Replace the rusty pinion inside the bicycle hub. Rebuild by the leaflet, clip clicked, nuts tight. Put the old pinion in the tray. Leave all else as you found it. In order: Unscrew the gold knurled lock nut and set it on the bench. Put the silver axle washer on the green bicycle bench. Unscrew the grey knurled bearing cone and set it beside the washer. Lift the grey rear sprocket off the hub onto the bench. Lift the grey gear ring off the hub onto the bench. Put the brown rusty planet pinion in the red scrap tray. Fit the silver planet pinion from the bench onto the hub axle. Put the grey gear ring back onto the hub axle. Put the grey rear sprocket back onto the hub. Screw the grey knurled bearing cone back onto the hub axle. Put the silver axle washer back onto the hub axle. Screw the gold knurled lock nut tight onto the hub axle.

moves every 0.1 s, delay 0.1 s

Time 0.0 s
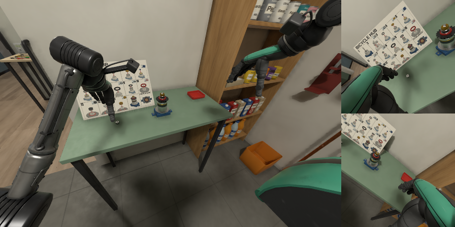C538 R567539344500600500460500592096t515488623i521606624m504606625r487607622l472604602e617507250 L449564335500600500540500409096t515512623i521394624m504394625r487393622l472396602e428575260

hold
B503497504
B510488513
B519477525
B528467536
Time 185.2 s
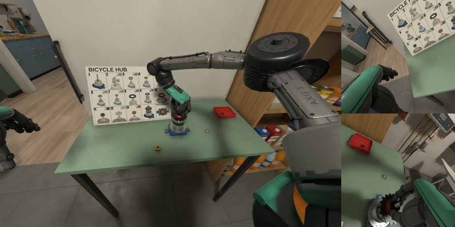C538 R515580356500600500594500467017t516530624i524562626m506562625r490542556l478542551e555514315 L411564294500600499541500409096t515512623i521394624m504394625r487393622l472396602e380558210

R500499499500498500500t501519494i498489496m500492497
R500499499500496500500t500509498i499495499m500496499
R500499499500490500500t500499500i500501500m500501500e503495498
R500500499500482500500t500499500
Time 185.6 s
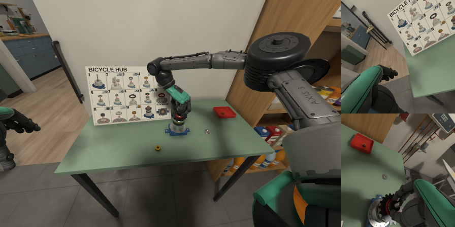C538 R515580356500600500595500470018t516530624i524563626m506562625r490542556l478542551e555514315 L411564294500600499541499409096t515512623i521394624m504394625r487393622l472396602e380558210

R500500499500466500500t499499500i500501500m500502500
R500500500500451500500t499498500i500501500m500502500e523487492
R500499500500442500500t499497500i500503500m500504500
R500500500500441500500
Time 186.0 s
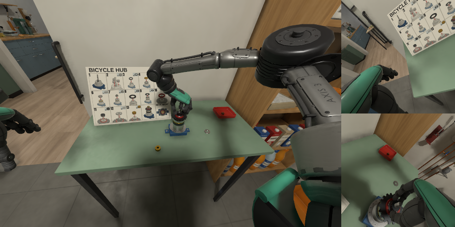C538 R515580357500600500597500523023t516527624i524565626m506565625r490542556l478542551e561511314 L411565294500600499541499409096t515512623i521394624m504394625r487393622l472396602e380558210

R500500499500441500500t500499500
R500500499500441500500i500502500r500499502l500498502e553518487
R500500499500441500500l501498502
R501500500500442500500i499501499
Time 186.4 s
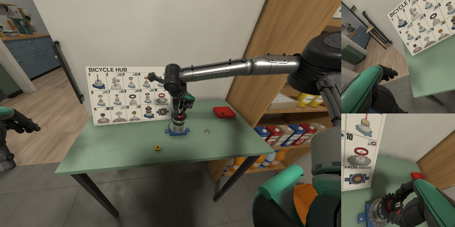C538 R515580356500600500548500588027t515526624i524568626m506567625r490542557l478540552e579511309 L411564294500600500540500409096t515512623i521394624m504394625r487393622l472396602e380558210

R501499500500441500500i499500499r500500502l501499502
R501499500500442501500
R501499500500445501500r500500502
R501500501500449501500r500500502l500500502
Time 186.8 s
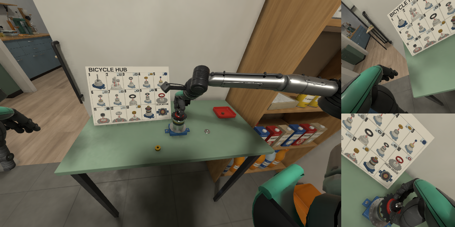C538 R515580356501600500469501595028t515526624i523569625m506568625r490541560l479539554e598522299 L411564294500600500541500409096t515512623i521394624m504394625r487393622l472396602e379558210

R501500501499451501500
R502500501499452501500r500500502l500500502
R501499502499452501500i500499500r500500502l500500502
R501500502499451501500r500500502
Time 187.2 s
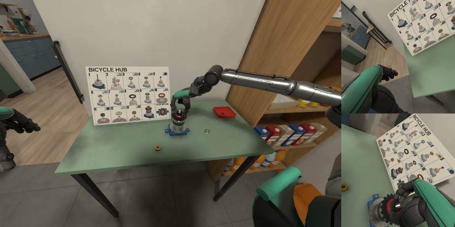C538 R515580356502600501411501546028t515526624i523568625m506568625r490541562l478539557e603528296 L411564294500600500541500409096t515512623i521394624m504394625r487393622l472396602e379558210

R500500501499450501500r500500502l500500502
R500500500498446501500r500500502
R500499500498443501500l501500502
R499499501499441501500r500499501
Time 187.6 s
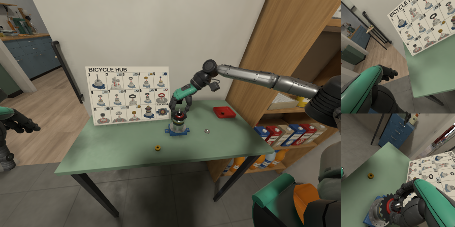C538 R516580356501600501401501483027t515526624i523568625m506568625r490541565l478539559e597528302 L411564294500600500541500409096t515512623i521394624m504394625r487393622l472396602e379558210

R499499501499441500500r500499501
R499500500499441499500e444498527
R499500500499440499500e443495521
R499499500499440499500
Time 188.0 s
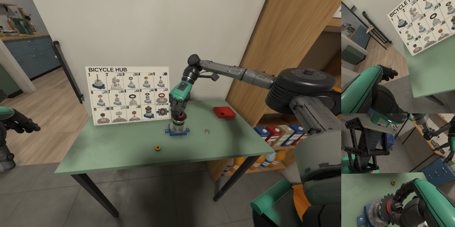C538 R515581357500600501446501416027t515526624i523568625m506568625r490540566l479539560e578529313 L411564294500600500541500409096t515512623i521394624m504394625r487393622l472396602e379559210

R500499500499441499500e451494510
R500500499500441498500e457483505
R500499499500442498500e463474500
R500499499500459498500
